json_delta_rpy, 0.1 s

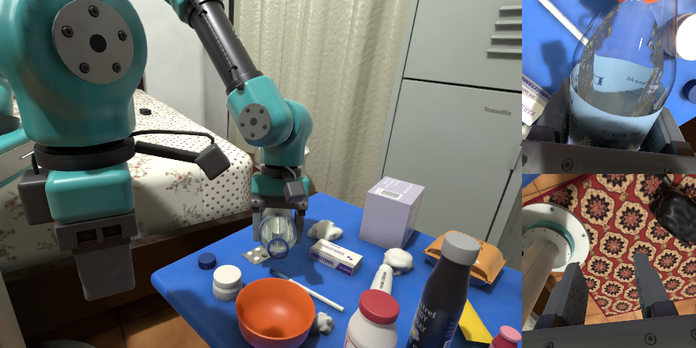R 481 -322 834, 0 0 -100, 37 -93 0, 46. L 674 -105 722, -3 -25 -97, -99 13 0, 59. Camera 596 -570 1025, 9 92 -38, 100 -8 4

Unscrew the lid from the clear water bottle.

{"left": {"position": {"x": 0.8, "y": 0.8, "z": -1.4}, "rotation": {"roll": 1.5, "pitch": -0.6, "yaw": 0.4}, "grip": 0.61}}
